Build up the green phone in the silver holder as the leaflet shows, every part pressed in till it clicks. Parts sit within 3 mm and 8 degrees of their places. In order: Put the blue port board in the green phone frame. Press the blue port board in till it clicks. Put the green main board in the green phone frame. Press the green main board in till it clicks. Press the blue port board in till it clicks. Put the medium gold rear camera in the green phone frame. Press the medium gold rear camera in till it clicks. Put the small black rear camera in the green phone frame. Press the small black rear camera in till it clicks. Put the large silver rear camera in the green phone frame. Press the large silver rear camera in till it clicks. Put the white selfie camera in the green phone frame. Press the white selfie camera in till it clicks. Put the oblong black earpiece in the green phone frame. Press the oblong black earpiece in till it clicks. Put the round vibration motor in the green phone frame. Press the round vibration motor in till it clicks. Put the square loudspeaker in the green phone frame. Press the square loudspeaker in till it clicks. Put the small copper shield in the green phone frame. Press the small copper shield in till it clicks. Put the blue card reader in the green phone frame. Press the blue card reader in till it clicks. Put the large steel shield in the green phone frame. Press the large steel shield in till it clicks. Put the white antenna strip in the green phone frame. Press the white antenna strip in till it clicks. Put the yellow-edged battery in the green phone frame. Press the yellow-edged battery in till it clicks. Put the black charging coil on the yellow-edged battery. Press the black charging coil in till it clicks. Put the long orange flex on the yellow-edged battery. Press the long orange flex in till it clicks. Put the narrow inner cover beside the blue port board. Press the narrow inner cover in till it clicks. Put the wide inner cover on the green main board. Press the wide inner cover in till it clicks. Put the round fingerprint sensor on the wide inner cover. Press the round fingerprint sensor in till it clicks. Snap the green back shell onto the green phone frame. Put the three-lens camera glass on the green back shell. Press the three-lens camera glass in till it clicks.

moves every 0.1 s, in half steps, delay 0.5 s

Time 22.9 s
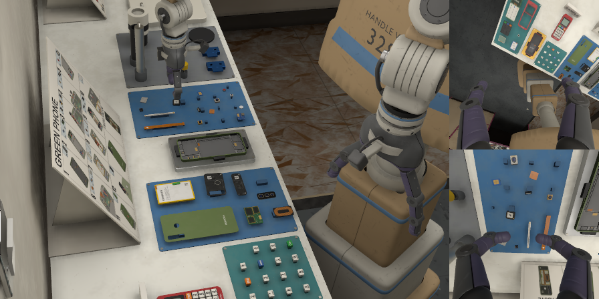C544 R484755568500600500523500403039t500471631i500527630e508642594 L568669404500600500430500572126t500575646i500426647e621595397

R556496496498502508500t500512496i500483493
R585502496497502514500t500505499i500493498
R604510495497502516500t500512495i500481491
R617520489494504517500t500498502i500500502
R620528488494504519500t500497503i500507504
R613530490494506519500
R597530495497504516500
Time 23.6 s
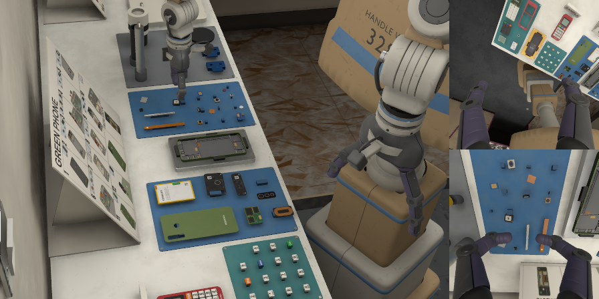C544 R489755568497600499523500403031t500476629i500523629e510640595 L567669404500600500430500572126t500575646i500426647e621595397

R574528498497504512500e494586474
R554522498498502510500e508578483
R535516500498502508500e512556492
R519510498e509534496
hold
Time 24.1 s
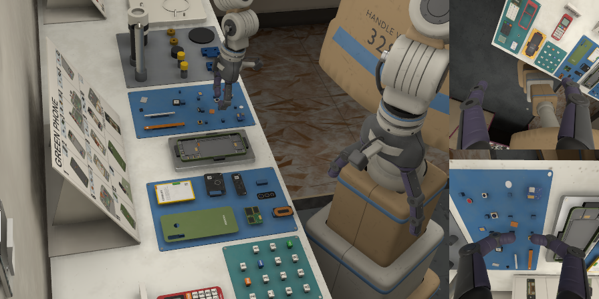C544 R516761565482598496519500402025t500478630i500520629e510644595 L568669404500600500430500572126t500575646i500426647e621595397

hold
R502496498
hold
hold
hold
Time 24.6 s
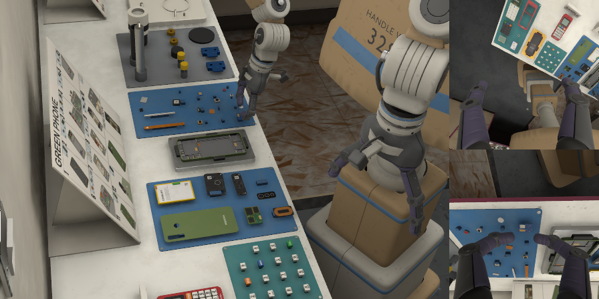C544 R529767565475597496517500402029t500477630i500523630e511661591 L568669405500600500430500572126t500575646i500426647e621595397

R502508500500498502500
R500516498500496502500
R500518498
R502514498
R502508500
